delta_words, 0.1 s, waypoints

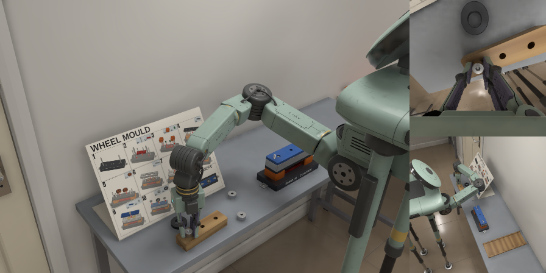R -46 814 851, 0 100 0, 95 0 32, 22. Base. Camera 865, 0 50 86, 100 0 0

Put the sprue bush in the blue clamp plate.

R up 10 cw 1 close 10 B500500500
